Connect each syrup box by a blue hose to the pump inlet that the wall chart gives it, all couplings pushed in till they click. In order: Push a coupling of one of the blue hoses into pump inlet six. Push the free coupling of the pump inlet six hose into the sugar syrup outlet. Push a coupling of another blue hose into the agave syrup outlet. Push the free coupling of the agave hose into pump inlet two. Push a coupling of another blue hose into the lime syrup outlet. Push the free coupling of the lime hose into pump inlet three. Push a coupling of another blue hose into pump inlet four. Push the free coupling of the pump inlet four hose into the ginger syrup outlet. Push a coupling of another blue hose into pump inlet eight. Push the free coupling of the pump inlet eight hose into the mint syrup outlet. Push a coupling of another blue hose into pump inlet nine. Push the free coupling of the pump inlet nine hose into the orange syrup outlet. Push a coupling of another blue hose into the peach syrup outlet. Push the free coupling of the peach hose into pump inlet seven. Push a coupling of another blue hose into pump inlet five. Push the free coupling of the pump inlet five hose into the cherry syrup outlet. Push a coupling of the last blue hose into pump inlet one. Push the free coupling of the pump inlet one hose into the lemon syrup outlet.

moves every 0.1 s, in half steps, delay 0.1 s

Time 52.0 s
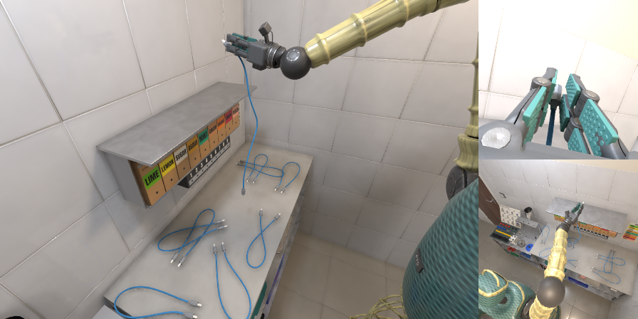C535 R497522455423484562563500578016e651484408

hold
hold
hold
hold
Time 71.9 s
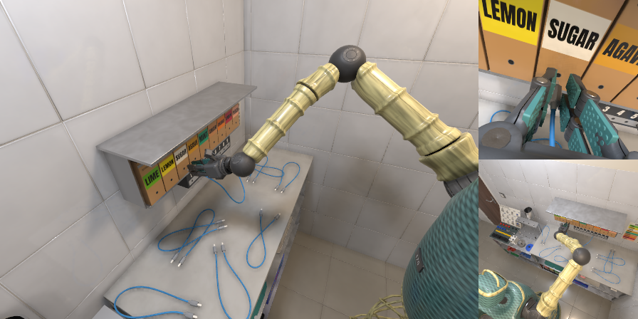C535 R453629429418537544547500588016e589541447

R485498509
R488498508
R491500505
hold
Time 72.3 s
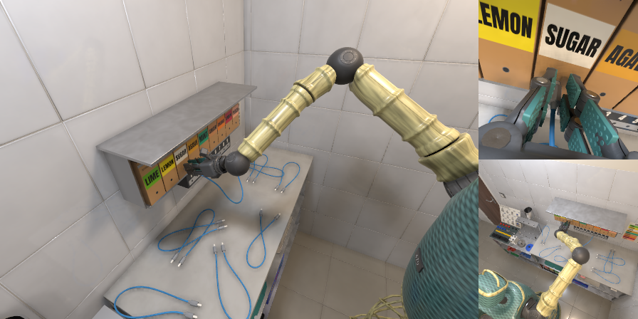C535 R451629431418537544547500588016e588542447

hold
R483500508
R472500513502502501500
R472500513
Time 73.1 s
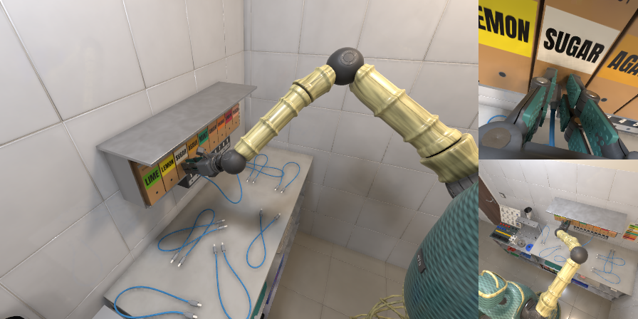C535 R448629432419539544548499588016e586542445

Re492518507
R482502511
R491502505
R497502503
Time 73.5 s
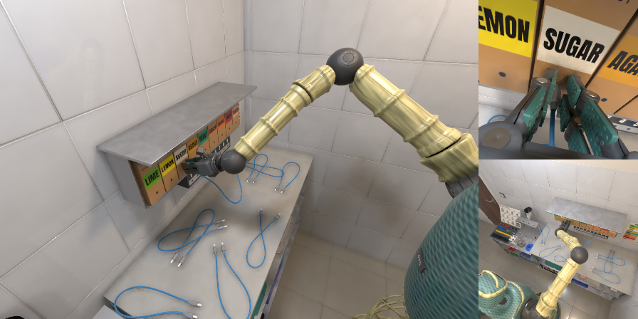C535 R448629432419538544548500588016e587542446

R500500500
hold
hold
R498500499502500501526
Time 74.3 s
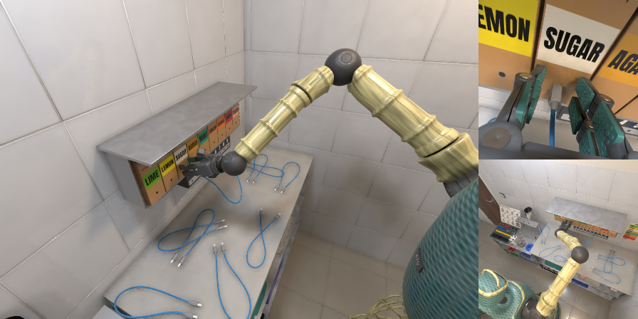C535 R448630432418536545548499588043e587542446

R514494493
R525488489
R540482479e524482509
R555478470e533476511
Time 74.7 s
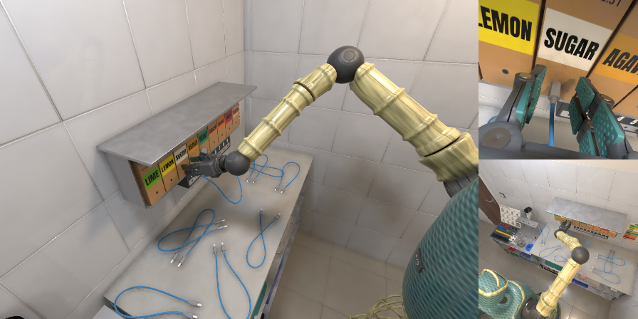C535 R453627429418536545548499588043e590539447

R571472465e541464508
R579468462e546458506
R574470464e541462501
R556476473e531470499
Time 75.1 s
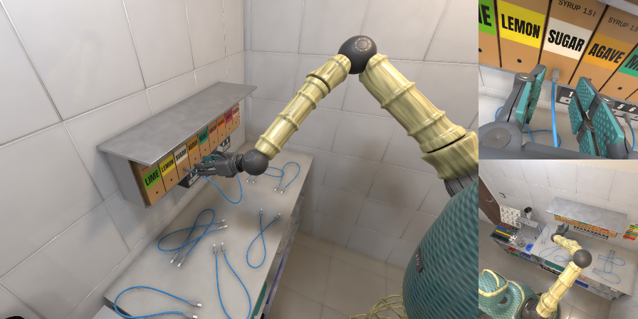C535 R469621421418536544547500588042e599532448

R529488485e518484499
hold
hold
hold
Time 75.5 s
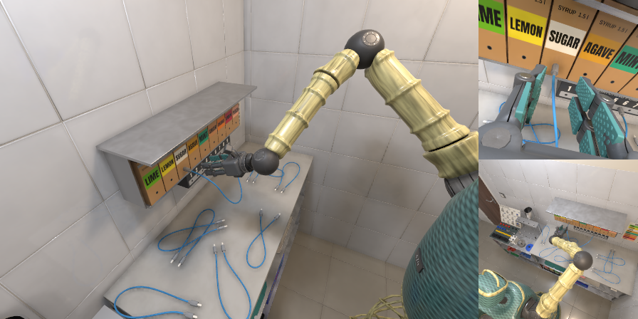C535 R473620420418536545548500588042e601530448

B500500501
B505500509
B513500525
R492504498 B521501542
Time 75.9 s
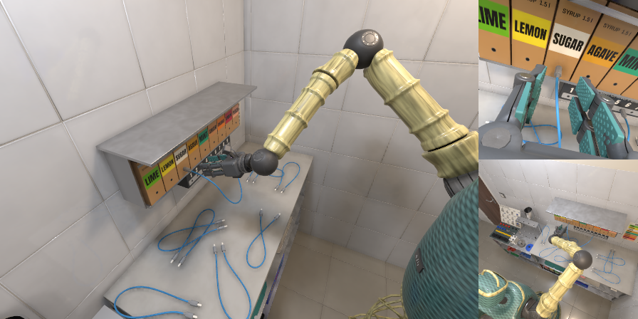C535 R468619414416536542545500590043e595530448

R488506497 B527501555
R492502494 B532502562
R500498496 B534502566
B532502563
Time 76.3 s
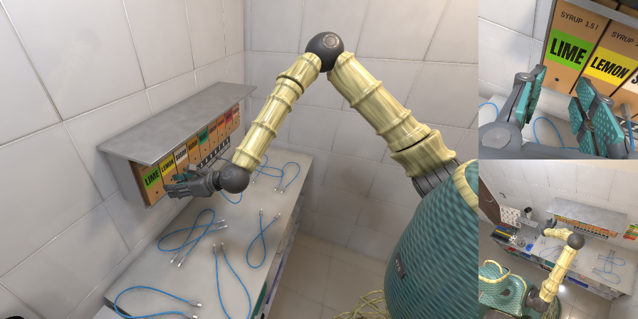C535 R438619382411536526528500596043e558529437

R501500498 B528502555
B522501542
R506496501 B514501525
B506500510
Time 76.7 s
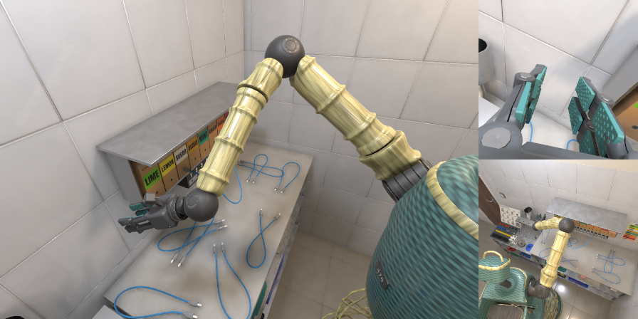C535 R421620355408537515515499599043e533529426

R508494506
hold
hold
hold
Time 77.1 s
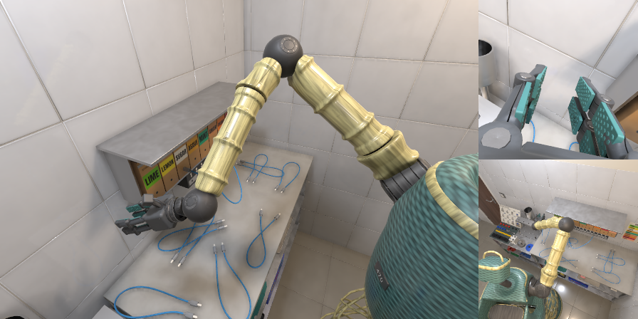C535 R422619356408536514515500599043e533529427

hold
R502498501
hold
hold
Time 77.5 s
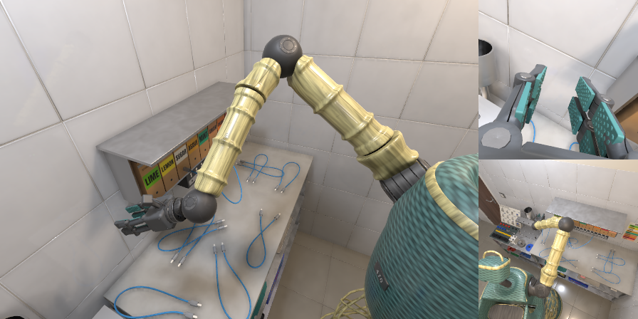C535 R422619356408536514515500599042e533529427

hold
R516506508
R536518521
R558544542501502498500
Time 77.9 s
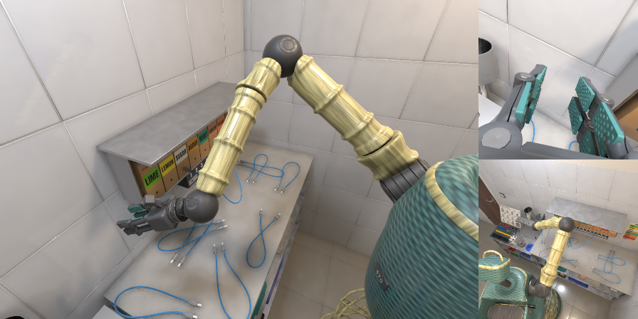C535 R425621358408536514515499599043e534530429

R566566557500508496500e509524544
R556570556500522485500e495518515
R538564546503536475500e481502474
R526556534503544470500e472494450
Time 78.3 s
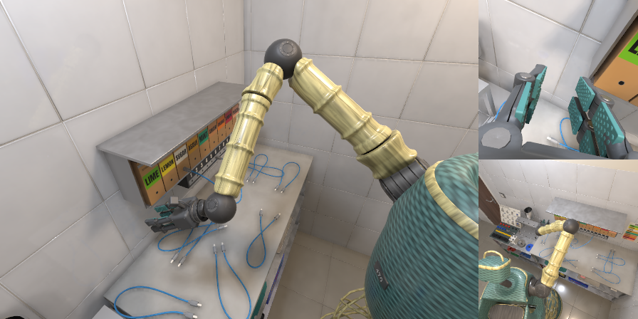C535 R437636370415545527529497596043e534532432

R522552528503546469500e468500446
R521548532505546469500e465506447
R519550535506548468500e460516449
R517554534508550464500e454528448
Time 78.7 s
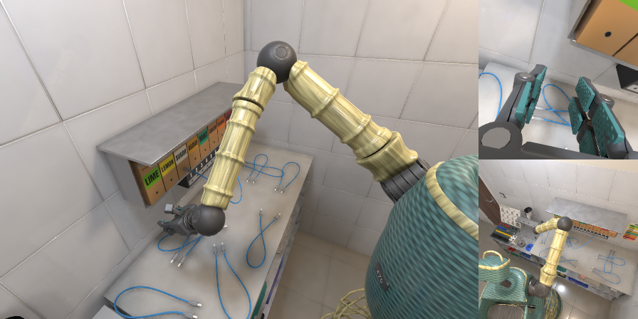C535 R442647377441561554557484581043e526534422

R516558532513552462500e446542444
R517564534518556460500e438558438
R517568541522560462500e432574433
R517572545529562465500e429592430
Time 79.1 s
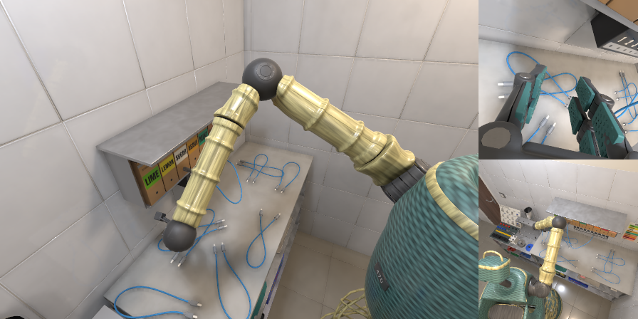C535 R446660386486563576576457549043e514546410

R519572546536562470500e429604424
R517570545539562478500e438596401
R515564544541560488500e449582377
R512554541543556498500e457584377
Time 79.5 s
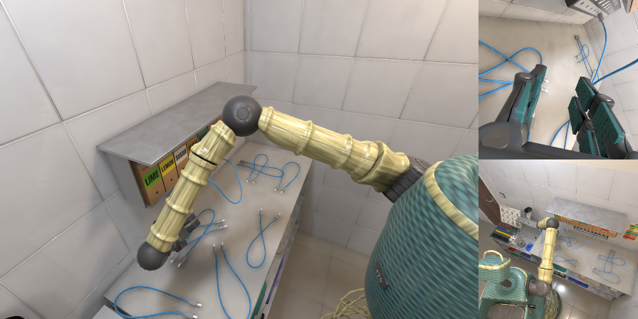C535 R449676397534539585578438497043e501566390

R509548542543554507500e466592392
R510548546542554515500e474598404
R511548547541554521500e480602438
R512548545540556527500e485602493
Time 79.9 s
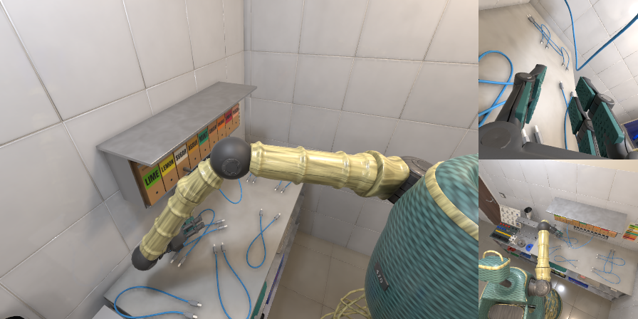C535 R452686407566518573571453447043e495587371

R517552550540556534500e492590518
R527560556534556540500e494566537
R534566555529552542500e500538557
R540568551520542538500
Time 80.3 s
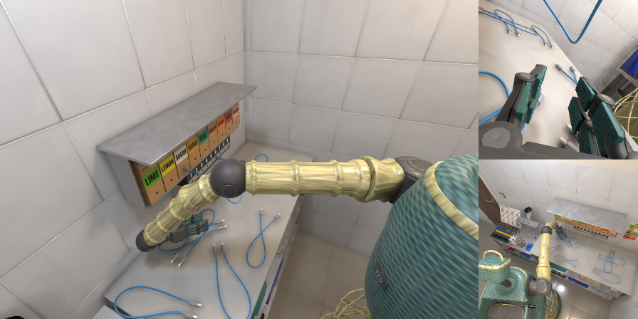C535 R457699418586524545549489413042e493602379

R541566545510530531500
R531548532503518521500
R519528520499508513500
R508512506499502506500
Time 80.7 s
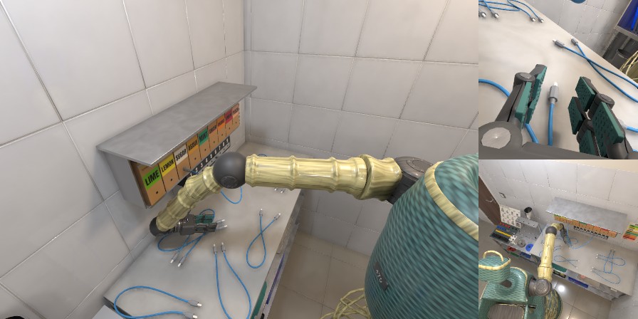C535 R464711426587537533535500406043e494602388

R502502501
hold
hold
hold
R509508500500500500487
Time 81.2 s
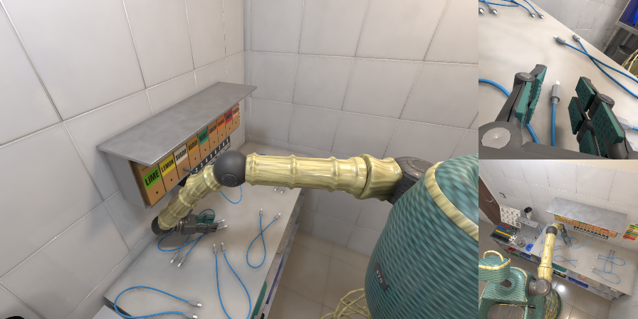C535 R464711426587538533535500406043e494602388

R519514502
R522520504498498499500
R522520506
R518518504500498500500
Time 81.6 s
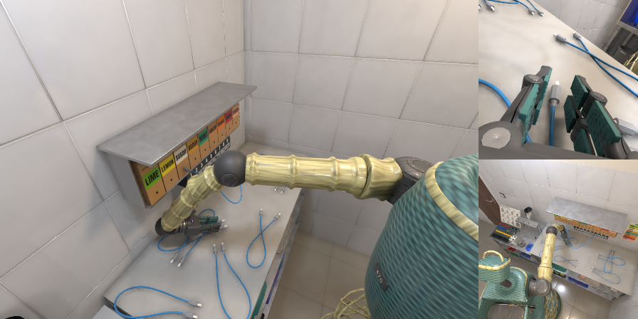C535 R468715427587538533536499407029e494602389

R513510501
R504504500
hold
R500500500
hold
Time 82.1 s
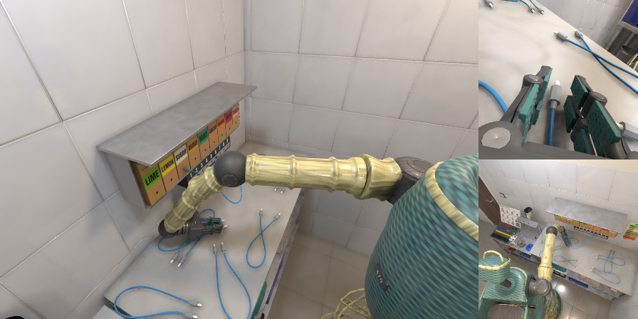C535 R470717427586538534536500407030e494602389

hold
R504502500
R506506501
R505508503
R505508503
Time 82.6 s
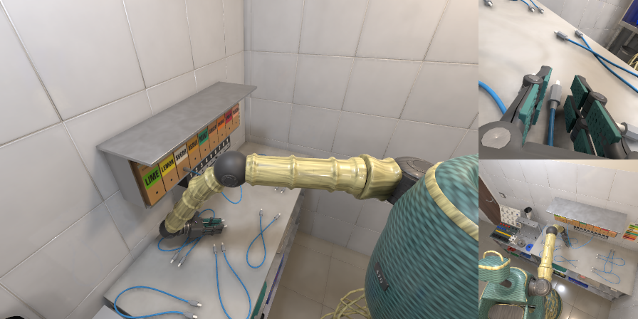C535 R471718427586538534536500407029e494603389

R500500500
hold
hold
hold
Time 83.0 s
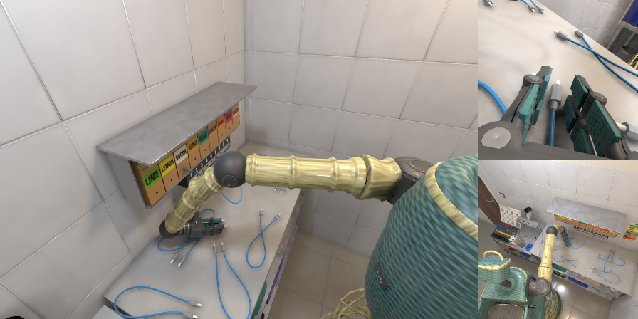C535 R470718427586537534536500407029e494603389

hold
hold
R500500500500500500471
hold
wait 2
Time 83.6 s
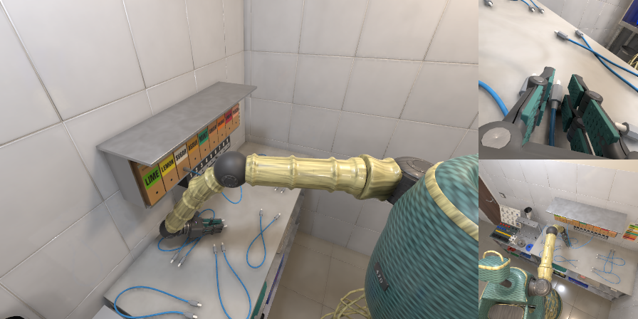C535 R470718428586537534536500407017e494603389

R501498498
R502482496501496498500
R502460492502490496500
R500426480503478495500
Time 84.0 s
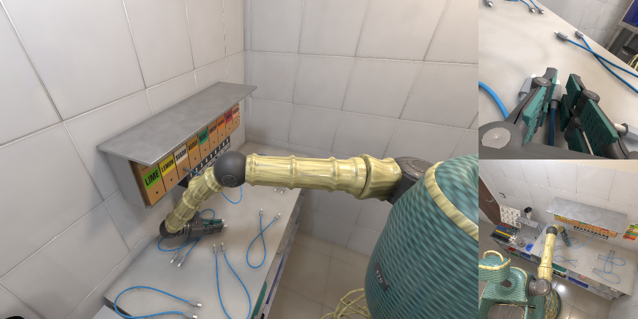C535 R471715427586537536539500408016e494599387

R501394465503468493500
R499376449506460492500
R499374440508456488500
R498374437508452486500e532390392
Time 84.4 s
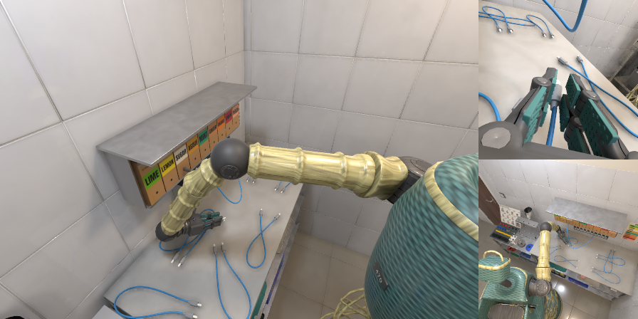C535 R471693419576531557560500420016e497575368

R497374439508450486500e541386424
R496374441509450489500e546384462
R497376444510450492500e553386467
R497374448512448492500e558388474
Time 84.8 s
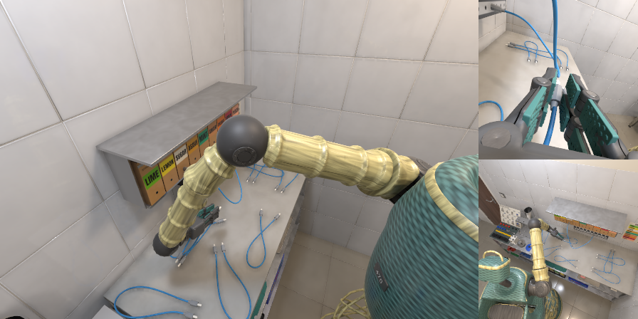C535 R470666406551521584586498448016e507550355

R497372448513446495500e565390484
R497370454514444498500e575390486
R498370462514442498500e581392491
R499370469515442500500e587394503
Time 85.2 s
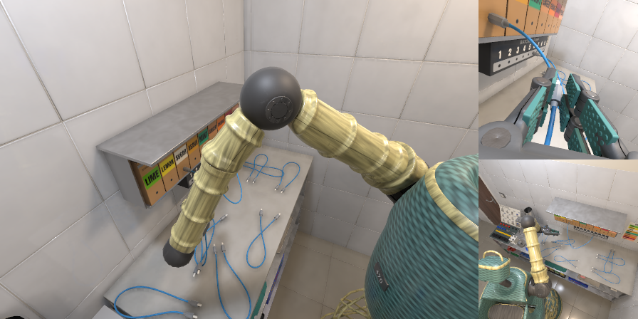C535 R469638396512511599599499488016e523525352

R496368474516442503500e598396492
R496368480515442505500e600400517
R497368483515442505500e602406540
R496368489515446507500e614410535
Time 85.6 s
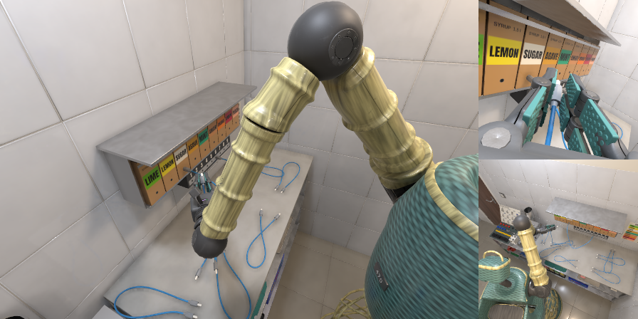C535 R469609390468499595595500532016e545503357

R495368496514448508500e623418526
R494368495512454508500e626426532
R494368495510458507500e628434541
R492368498506464507500e625444549
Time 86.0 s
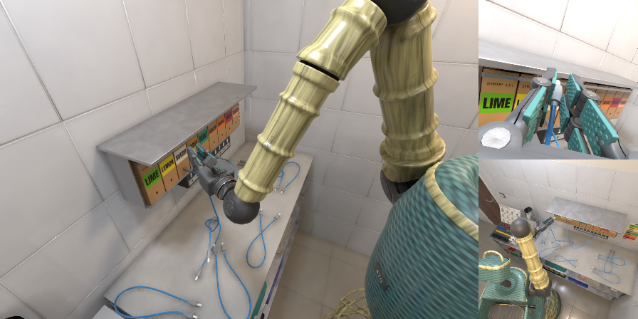C535 R468580388437488576577500564016e573486364

R492370503504470506500e618454554
R492392503503482503500e589470570
R493416501502492501500e548490606
R491430500502496501500e523504632
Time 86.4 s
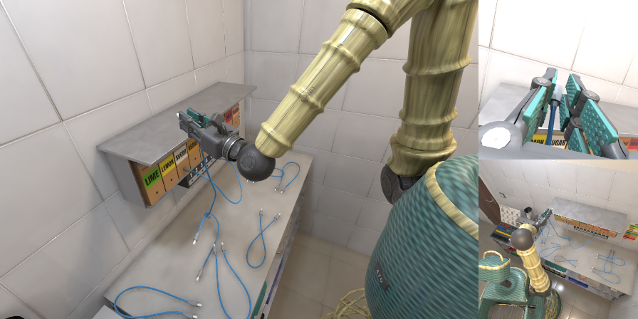C535 R467555388424484563564500577016e592480380

R489424504e515516644
R493406506e516524642
R497400503e517526622
R496404498e508532607
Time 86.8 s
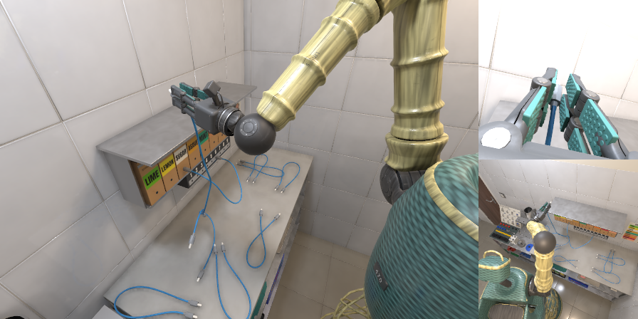C535 R465537389424484562563500577016e596484409

R495426497e496534591
R496454500e488532569
R497476501e487520542
Re492508516
